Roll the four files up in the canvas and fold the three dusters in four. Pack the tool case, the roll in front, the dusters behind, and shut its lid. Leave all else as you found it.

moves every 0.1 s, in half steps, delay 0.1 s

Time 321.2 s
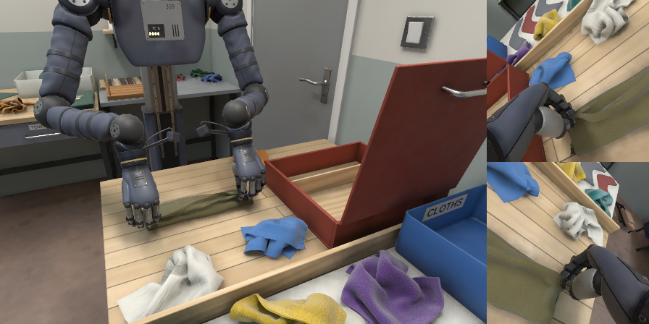C527 R444615398493599515543517412008t515536624i521559625m504559625r488557622l472562610e366566452 L499615425493599516458483589008t515464624i521441625m504441625r488444621l472440610e510571518

Rt500496500m500502500 Lt500503501i500498500m500499501
Rt501500500i501500500m500499500r500502500 Lm500501500
Rt500501500i501499500 Lm500501500
Rt500501500 Li500501500
hold
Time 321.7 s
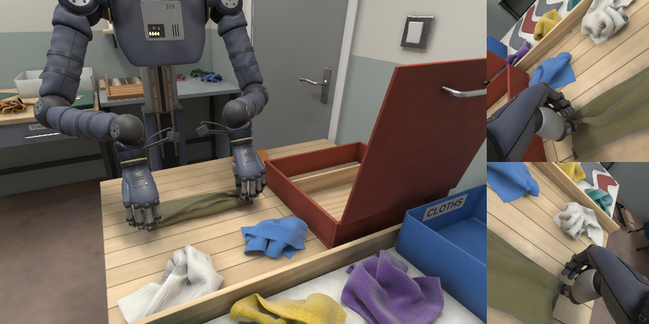C527 R444615398493599515543517411012t515533624i521560625m504560625r488561622l472562609e366566452 L499615425493599516458483589012t515467625i521440625m504440625r487439621l473437609e510571518

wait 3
R502492501 L500492500
R501482503498500499500 L499484502498500499500
R502472505495500497500 L496476503496502500500
R501470512494500495500 L492472507494502499500
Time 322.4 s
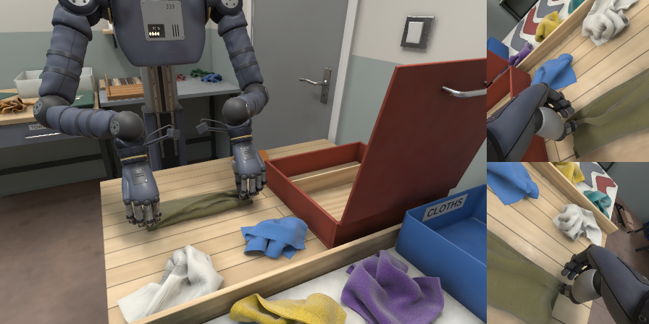C527 R445611398494599513544514411012t515533624i521560625m504560625r488561622l472562609e366566452 L499611426493599513459485590012t515467625i521440625m504440625r487439621l473437609e511571519

R504476522495498493500 L483476511491502500500
R506486532496496491500 L475486516490504502500
R507494538496496491500 L472494519490506502500
R509498539496496491500 L474500520489506503500
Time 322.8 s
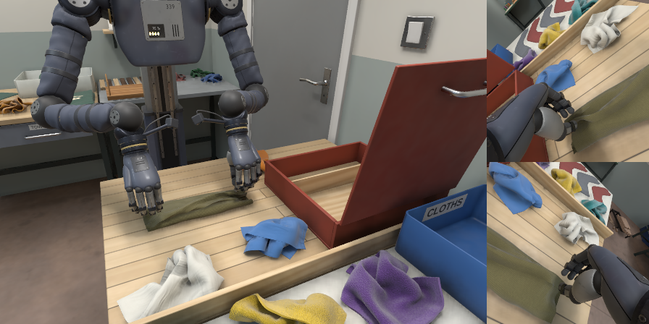C527 R446608404499600510546509412012t515533624i521560625m504560625r488561622l472562609e362567456 L494608428493599507461491592012t515467625i521440625m504440625r487439621l473437609e510573524

R507504538496496491500 L473504522489506503500
R506508535497496492500 L474508523492506503500
R503510529498496495500 L479510518495504502500
R503508520500496496500 L485508512496504503500
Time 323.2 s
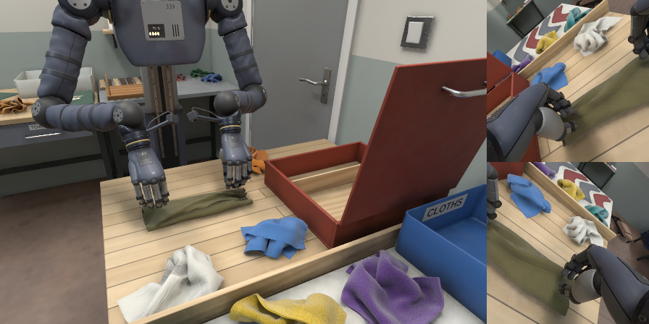C527 R447610412505600507549504413012t515533624i521560625m504560625r488561622l472562609e358569461 L488610433491600501465496594012t515467625i521440625m504440625r487439621l473437609e509575531

R502506510 L492506507
hold
hold
hold
R504504502 L496504498
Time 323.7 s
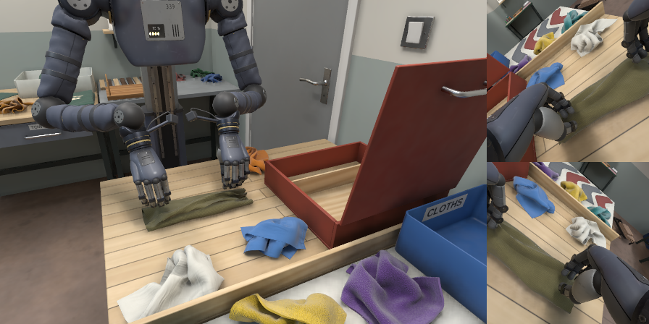C527 R447610413506600508550504414012t515533624i521560625m504560625r488561622l472562609e358569462 L488610433491600501466496594012t515467625i521440625m504440625r487439621l473437609e509575532

R506508501 L492508498
R509510500 L490510497502500501500
R510510498502500501500 L490510497
R509510500 L488510496
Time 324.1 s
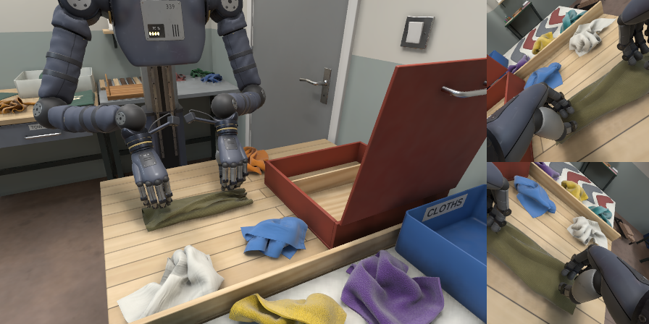C527 R449612413506600508550504414012t515533624i521560625m504560625r488561622l472562609e360570462 L486612433490600501466495594012t515467625i521440625m504440625r487439621l473437609e508575531

R509508500 L490510497502500501500
R506504501 L494506499
hold
R500500500
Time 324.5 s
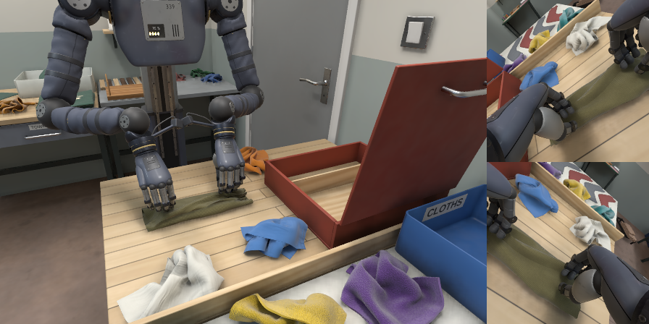C527 R450613413505599509550505414012t515533624i521560625m504560625r488561622l472562609e361570462 L484613432490599502466494594012t515467625i521440625m504440625r487439621l473437609e507575530

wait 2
R500502500 L500500500
L500502500
R499502502 L500504500
R499504502 L500504500
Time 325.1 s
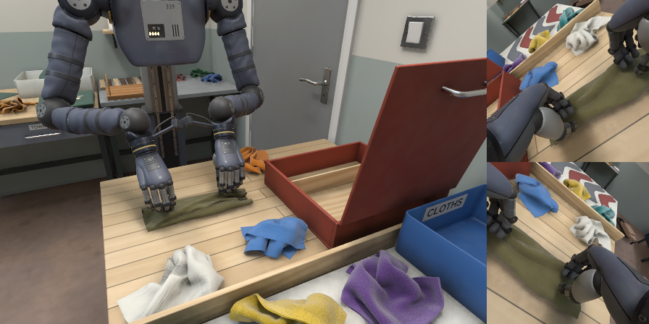C527 R450614413505599509550505414012t515533624i521560625m504560625r488561622l472562609e361570462 L484614432490599502466494594012t515467625i521440625m504440625r487439621l473437609e507576530

L500504500
R500504500
hold
R500504500
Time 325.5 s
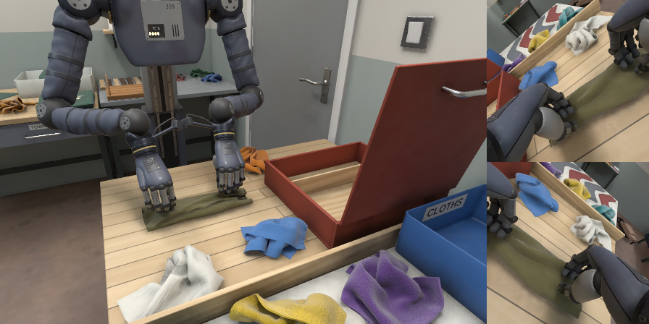C527 R450614413505599509550505414012t515533624i521560625m504560625r488561622l472562609e361571462 L484614432490599502466494594012t515467625i521440625m504440625r487439621l473437609e507576530

hold
hold
hold
R503496499509500505500t500492500i500509500m500509500r500509500l500509500 L499500497504500500500t500508499i500492500m500492500r500492500l500492500
R504494497514500507500t500483500i500517500m500513500r500513500l500515500 L501498494510500503500t500516499i500484500m500483500r500486500l500487501
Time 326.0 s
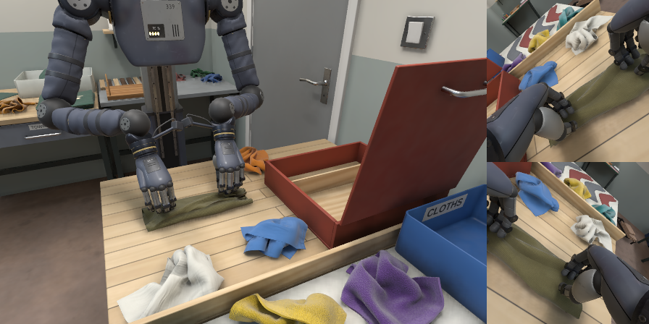C527 R450615413504599511550508414014t515532624i521561625m504562625r488562622l472564609e362570461 L484614432490599503466493594015t515468625i521438625m504438625r487438621l473435609e506575530

R503496495t500476500i500524500m500518500r500518500l498523501 L504498493t500524499i500478500m500477500r500480500l498478500
R502498496498500499500t500480500i500520500m500520500r500520500l500519500 L505500494500500500500t500527500i500474500m500475500r500476500l499476498
R501498498495500497500r500513500 L502500496496500498500t500519500m500482500r500481500l500482497
R498498499r500509500l502504499 L502498496r500488500
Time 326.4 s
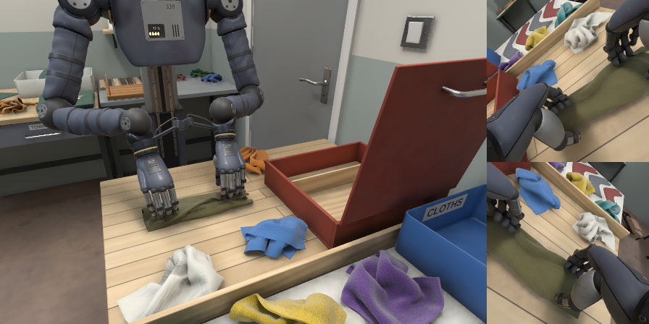C527 R451614412503599513550510414062t515508624i522586626m504584626r488585622l472588610e363570460 L485614431489599505466491594071t515496624i521410626m504411625r487411622l471408608e507575528

R499500497496500498500t500498500 L502500496498500499500r500495500l501497499
R500502496 L504500493497500501500l501500500
R502502496500500500500 L505502496497500501500l501500500
R502500496502500501500 L505500496498500499500
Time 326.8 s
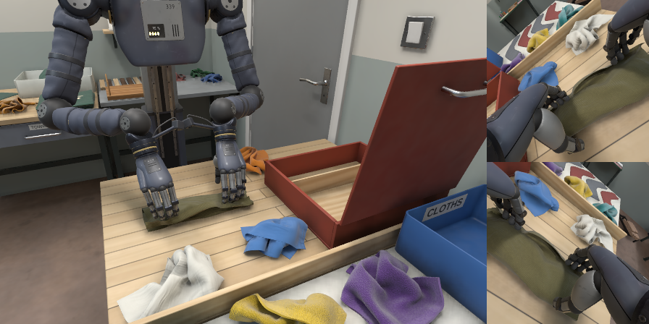C527 R451614412504599512550508414066t515506624i522587625m504587625r488588622l473589609e363570460 L485614430489599504466493594078t515500624i521407625m504407625r487406622l472406607e507575528

R502500496503500504500 L505500496l500499500
R502502496504500505500 L503500495498500499500
R502502496505500503500 L503500495500500500500
R502502496 L503502495504500502500
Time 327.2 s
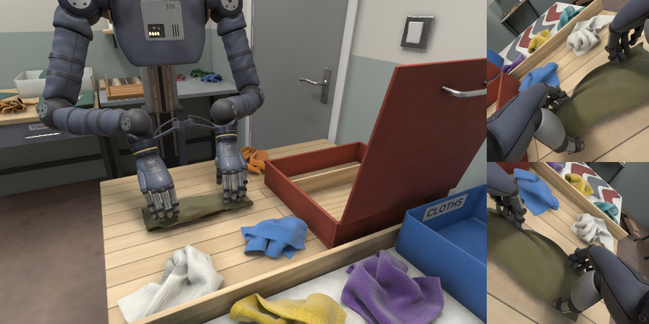C527 R451615411502599514550511414066t515506624i522587625m504587625r488588622l473589609e365570459 L486614429490599503466494594078t515500624i521407625m504407625r487406622l473405607e507575527

R502502496504500502500 L504500493
R501502498505500503500 L503500495504500502500
R501502498507500504500 L503502495508500502500
R499504497507500504500 L503504495510500503500
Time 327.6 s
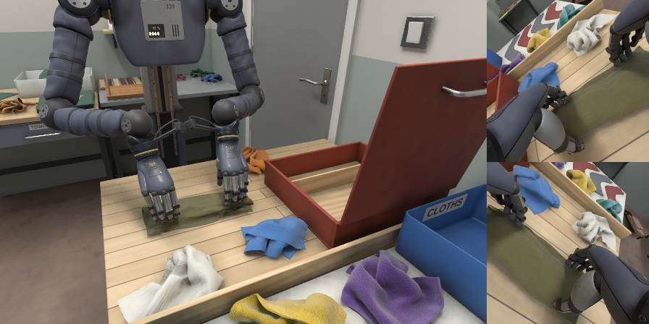C527 R451615411500598518549516415066t515506624i522587625m504587625r488588622l473589609e366569457 L487615428488599507466489594078t515500624i521407625m504407625r487406622l473406607e507574524

R500504496505500503500 L501504494508500502500e506494480
R503504495507500504500 L502504496508500502500e515490481
R503502495509500505500 L504504497510500503500e516488479
R504504493511500506500 L504506497511500506500
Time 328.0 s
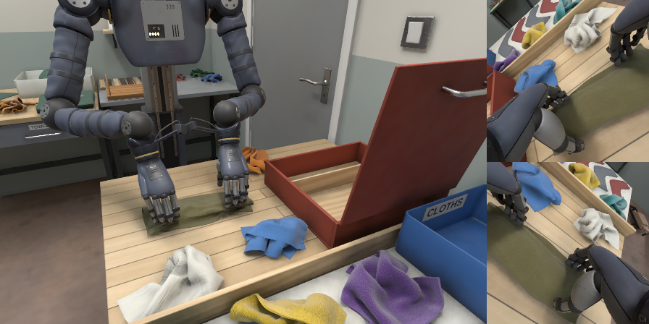C527 R451616410497597524549522416066t515506624i522587625m504587625r488588622l473589609e369569455 L487616427486598514467482593078t515500624i521407625m504407625r487406622l473406607e509572520

R504506493510500507500 L502506496511500506500e507490479
R504504493511500508500 L500506496512500504500
R503506495512500507500 L503506495513500505500
R503504495512500507500 L503506495513500505500
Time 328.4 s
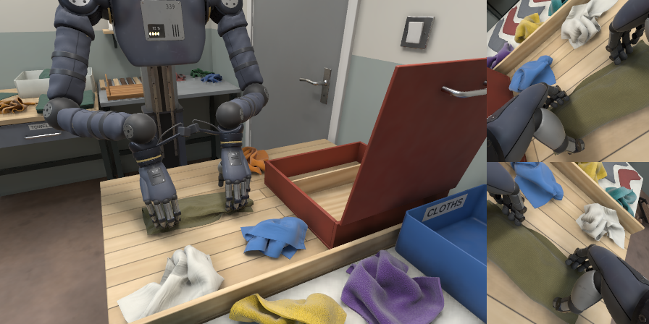C527 R452617409492594532547532418066t515506624i522587625m504587625r488588622l473589609e374567452 L488617426482596522468473591078t515500624i521407625m504407625r487406622l473406607e510570515

R502504496
L501502498
hold
L497498501500500500500
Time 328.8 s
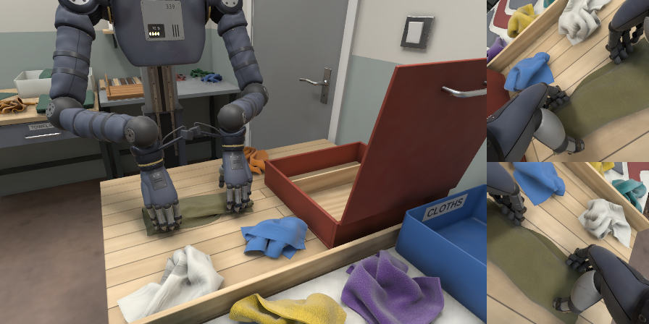C527 R452617408490593535547535419066t515506624i522587625m504587625r488588622l473589609e375567451 L488618426481595526468469590078t515500624i521407625m504407625r487406622l473406607e510570514

hold
L500500500
R500498500t500496500i499504500m500504500r500504500l500504499 L501500498t500498500r500503500l500502501
R500492500 L501492498t500493501i500503500m500502500r500506500l500505502
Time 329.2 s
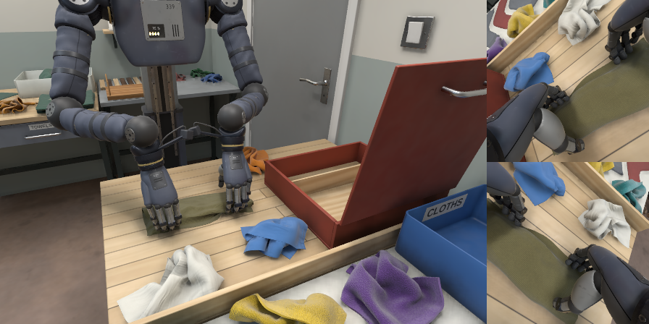C527 R452617408490593535547535419066t515506624i521587625m504587625r488588622l473589609e375567451 L488617426481595526468469590078t515500624i521407625m504407625r487406622l473406607e509570513

R501484498m500504500 L501482498t500498500i500501500m500501500r500502500l500501501
R497474496i500501500 L504474500i500501500m500502500r500499500l500499500
R495468497 L508470502
R488472498490502497500 L514474507494496495500
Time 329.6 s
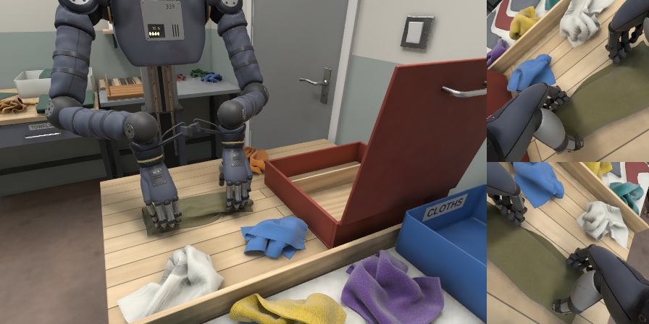C527 R452613408490593535547535419074t515502624i521591625m504591625r488592622l473591608e375566450 L488613426481595526468469590073t515497624i521408625m504408625r487409622l473408608e511569513

R482482500480504496500 L522480514486494488500
R476488503473506495500 L526488520483494484500
R474492502473506495500 L526492523482494484500
R471498503474506493500 L528498524481494485500
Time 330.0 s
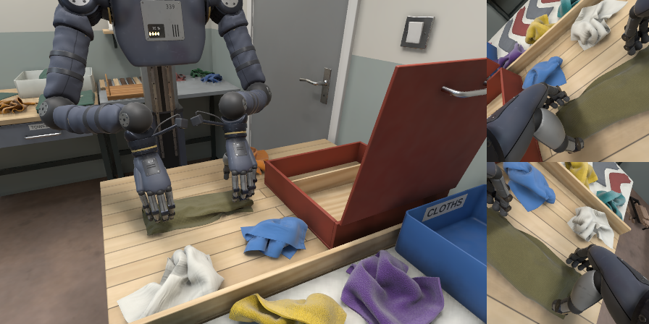C527 R448610407494598520545521413074t515502624i521591626m504591625r488592622l473591608e366567454 L493610428489598516462481591074t515498624i521408625m504409625r487408622l473407608e514571521

R472502501476504494500 L527502521482494486500
R475506500480504496500 L523506517486496488500
R483506502484502496500 L516506513490498493500
R490504502 L507504508
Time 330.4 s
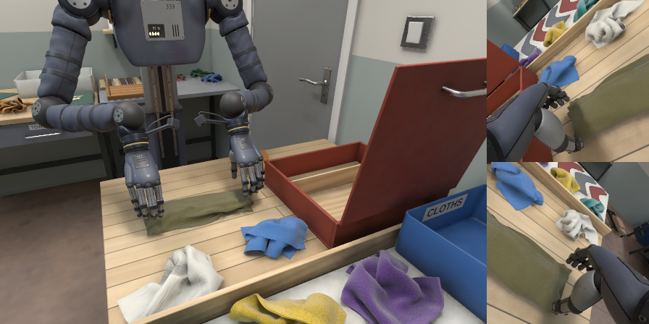C527 R442610407499600503542503409074t515502624i521591626m504591625r488592622l473591608e358569460 L499610432499600503458497590074t515498624i521408625m504409625r487408622l473407608e516572529

L501502503498500499500
hold
L500500500
hold
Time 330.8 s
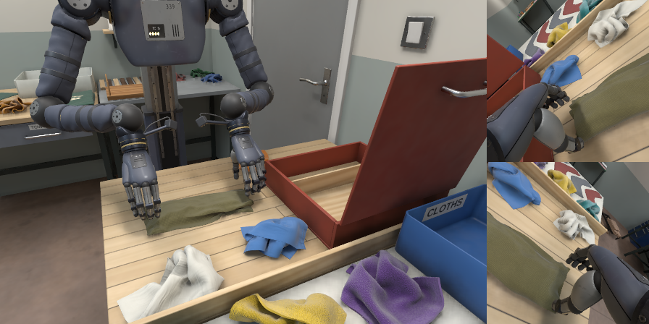C527 R442610407499600502543502410074t515502624i521591626m504591625r488592622l473591608e358569460 L500611433499600502458498591074t515498624i521408625m504409625r487408622l473407608e516572530

hold
hold
L500498500
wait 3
R490494497498498499500 L495498497t500508500i500493500m500492500r500492500l500494497
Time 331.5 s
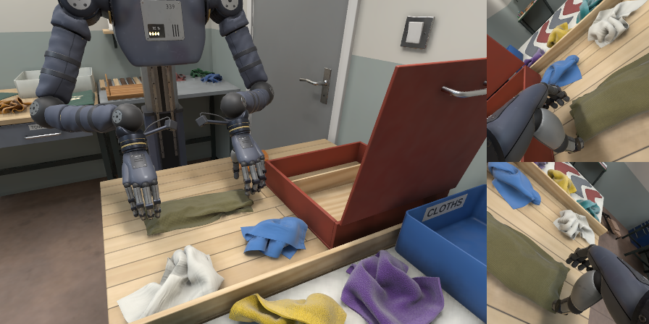C527 R442610407499600502543502410074t515502624i521591626m504591625r488592622l473591608e358569460 L500610433499600502458498591074t515498624i521408625m504409625r487408622l473407608e516572530

R476488494498496499500 L489496494t500511500i500494501m500489500r500490500l500492496
R460482490498494499500 L481496492i500495501
R452476488498492499500e447472490 L474496489i500496500l500497499
R451472490496492498500 L462496482498502499500
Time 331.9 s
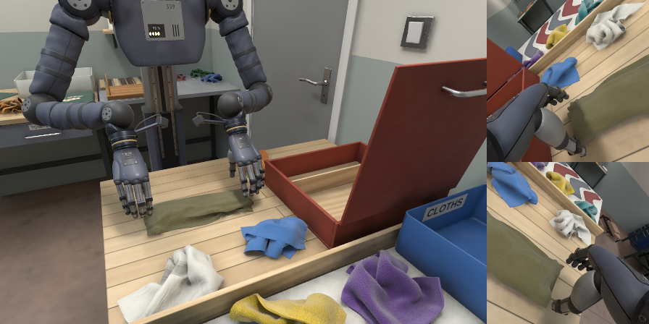C527 R433606404500600500547500412074t515502624i521591626m504591625r488592622l473591608e350565459 L495609430499600502458498591094t515509624i521400626m504398625r487398622l472399604e514572528

R453472491496492498500 L450496478i500497499e477504470
R455474492496494498500 L444498477498504499500l500499500
R455472490496494498500 L445498476
R455472492496494498500 L445498476498504499500
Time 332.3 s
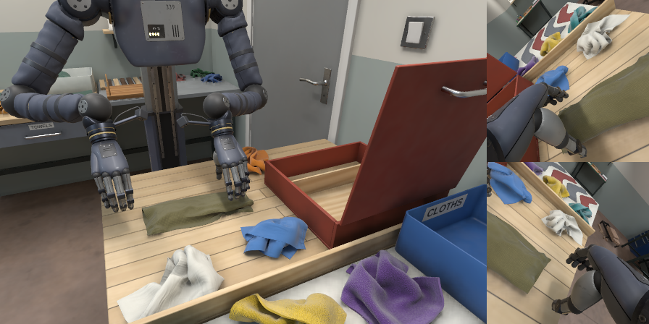C527 R424600402502600497552497414074t515502624i521591626m504591625r488592622l473591608e338559459 L484609425500600501460499592095t515509624i521398625m504398625r487398622l473400604e508573521

R455472492498494499500 L445500476498504499500
R455472492497492496500 L447506477
R455472492496492495500 L452510479500502500500
R463474494495494497500 L465514486
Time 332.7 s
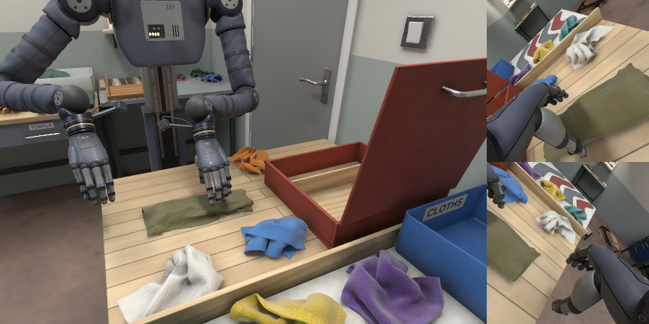C527 R414594400504600494556493417074t515502624i521591626m504591625r488592622l473591608e327550459 L473610420500600500462500592096t515509624i521398625m504398625r487398622l473400605e500574515

R472480497496496498500 L478514491
R487490500498496499500 L489510494
hold
R500500500500500500500
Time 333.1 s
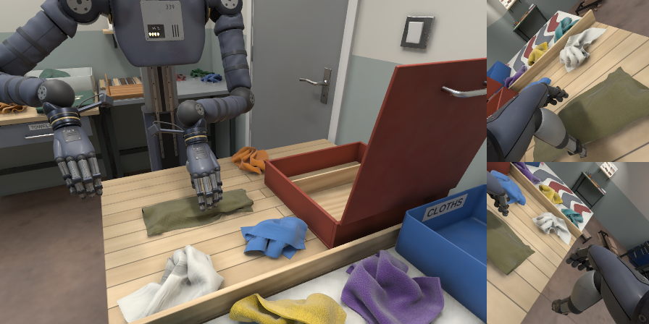C527 R411592400505600493558491419074t515502624i521591626m504591625r488592622l473591608e323546460 L471612419500600500462500592096t515509624i521398625m504398625r487398622l473400605e497574514

hold
hold
L499504502
L500508500
L500514500
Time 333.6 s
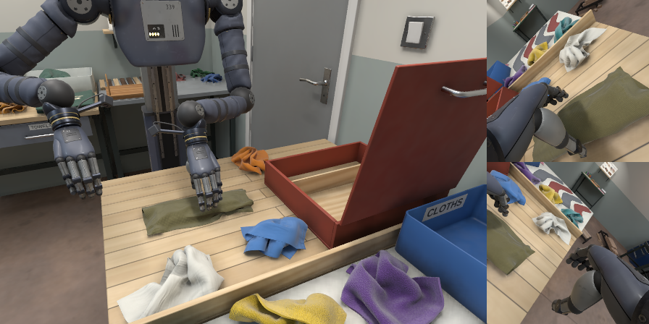C527 R411592400505600493557491419074t515502624i521591626m504591625r488592622l473591608e323546460 L471613419500600500462500592096t515509624i521398625m504398625r487398622l473400605e497574514

L500518500
L500520500
L500520500
L500520500
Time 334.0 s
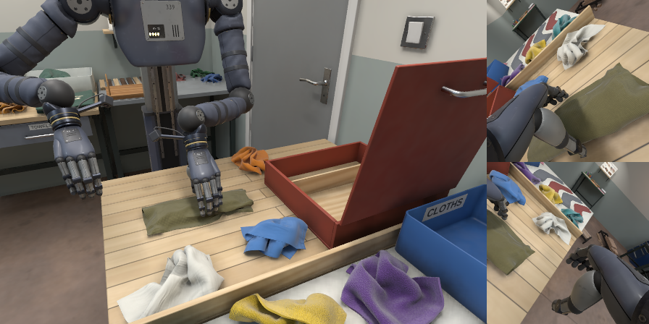C527 R411592400505600493557491419074t515502624i521591626m504591625r488592622l473591608e323546460 L470618419500600500462500592096t515509624i521398625m504398625r487398622l473400605e497574515

L500518500
L500514500
L502510501
L502506501
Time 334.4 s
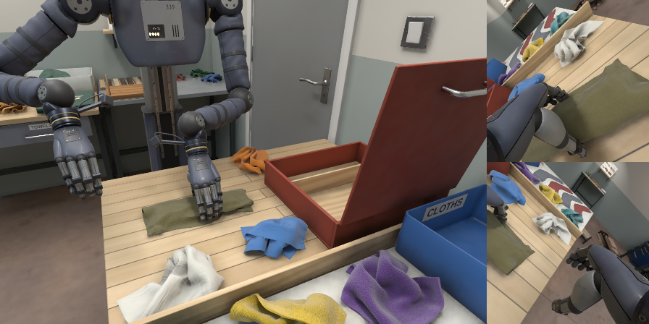C527 R411592400505600493557491419074t515502624i521591626m504591625r488592622l473591608e323546460 L471621419500600500462500593096t515509624i521398625m504398625r487398622l473400605e496574515

hold
L499500502
hold
hold
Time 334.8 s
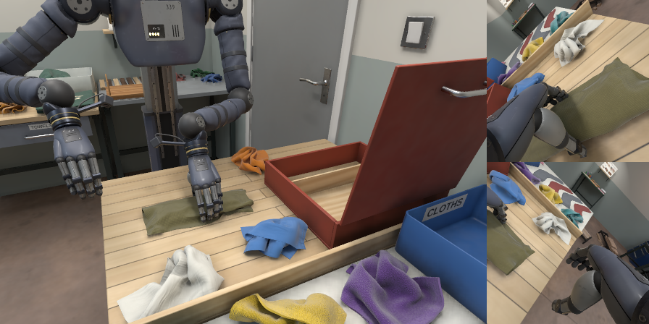C527 R411592400505600493557491419074t515502624i521591626m504591625r488592622l473591608e323546460 L471621419500600500462500592096t515509624i521398625m504398625r487398622l473400605e496574515

hold
hold
L500502500
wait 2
L500500500
hold
L500502500
hold
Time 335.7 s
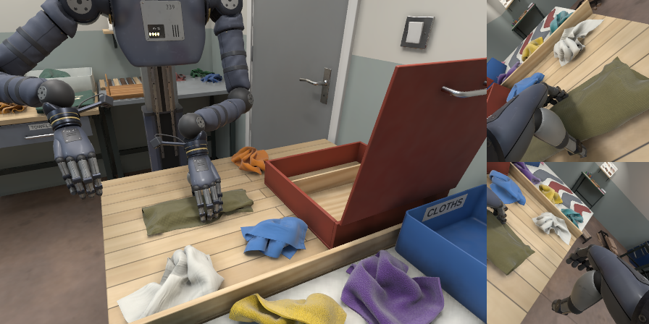C527 R411592400505600493557491419074t515502624i521591626m504591625r488592622l473591608e323546460 L471621419500600500462500592096t515509624i521398625m504398625r487398622l473400605e496574515

L500500500
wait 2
Lt500491500i500509500m500509500r500508500l500507503
Lt500487500i500513500m500512500r500512500l500511504
Lt500488500m500512500r500511500l500511504
Lt500489500i500511500m500512500r500511500l499513501
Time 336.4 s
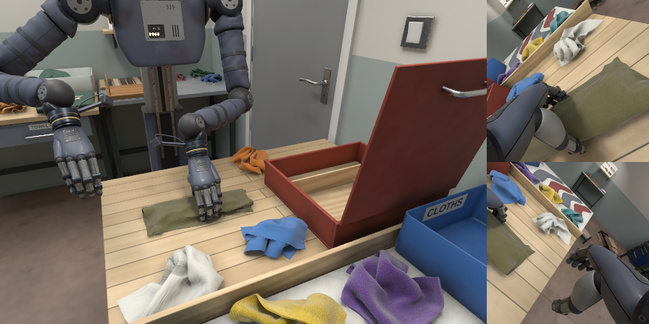C527 R411592400505600493557491419074t515502624i521591626m504591625r488592622l473591608e323546460 L470621419500600500462500592073t515498624i521410625m504409625r487409622l473413610e496574515

Lt500487500i500512500m500512500r500512500
L500502500t500486500i500512500m500512500r500512500
Lt500498500i500512500m500508500r500512500l500508499
L500504500i500512500m500499500r501499500l500505500
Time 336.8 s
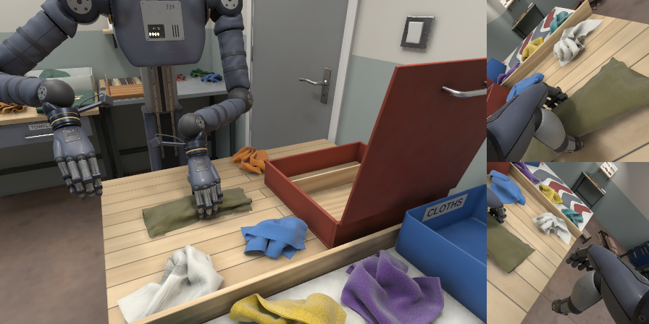C527 R411592400505600493557491419074t515502624i521591626m504591625r488592622l473591608e323546460 L470621419500600500462500593063t516497624i521421626m504417626r487417622l472422609e496574515

Lt499492500i500502499m500501499r501501499l500501500
Lt500478500i500506499m500504499r501503499
Lt501467497i499512497m500508498r500504499
Lt501465496i499514498m500509499
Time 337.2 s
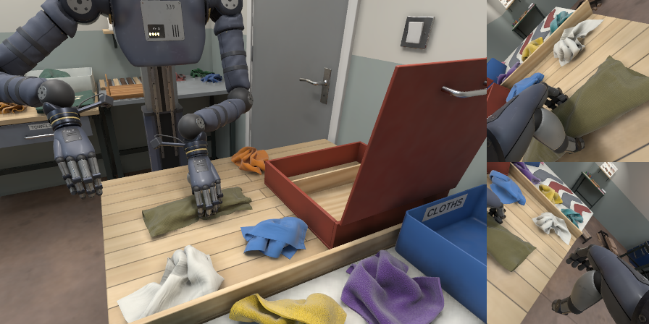C527 R411592400505600493557491419074t515502624i521591626m504591625r488592622l473591608e323546460 L470622419500600500462500592054t516491624i521424625m504420625r487419621l472422609e496574515

Lt501469495i500515497m500509499r500504500l501504500
L502502501t501478494i500514497m500510499r500503500l501509500
Lt500484495i500513498m500511499r500503500l500511500
L500502500t500485495i500513498m500509499r500503500l500510500
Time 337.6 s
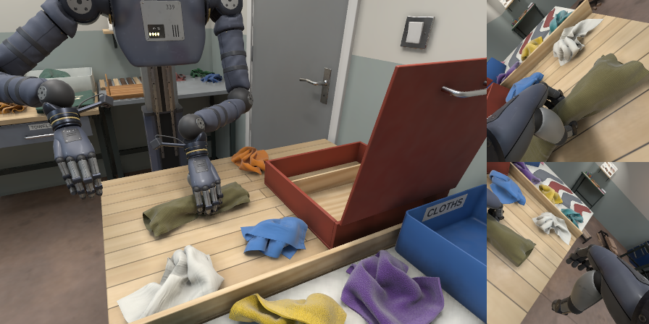C527 R411592400505600493557491419074t515502624i521591626m504591625r488592622l473591608e323546460 L471622419500600500462500593020t518468622i521436623m504430623r487423621l472426609e496574516

Lt499491498i500510499m500505501l501502500
Lt499489497i500510498m500503500r500502500l501502500
Lt498490497m500503500r500502500l501502500
Lt498492498i500509498l500501500
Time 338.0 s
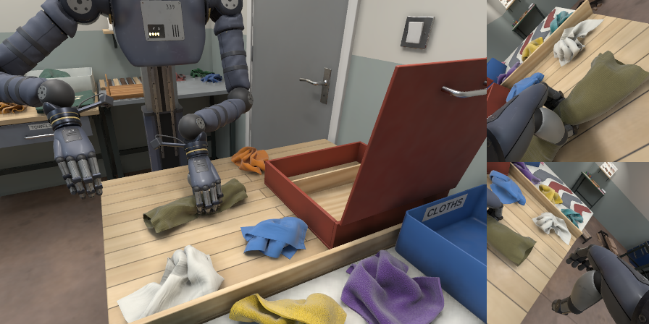C527 R411592400505600493557491419074t515502624i521591626m504591625r488592622l473591608e323546460 L471622419500600500462500592018t518470623i521438625m504437624r488426621l472429609e496574515

Lt498496499i500507499m500501500
Lt498498500i500505500m500500501l501501500
Lt498499500i500504500
Lt498499500
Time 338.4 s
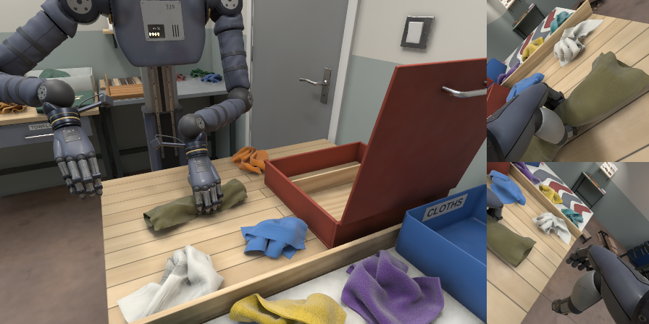C527 R411592400505600493557491419074t515502624i521591626m504591625r488592622l473591608e323546460 L471621419500600499462501592019t517472624i521439625m504437624r488427621l472429609e496574515

Lt498499500
Lt498499500
Lt499499500i500502499
Lt499499500
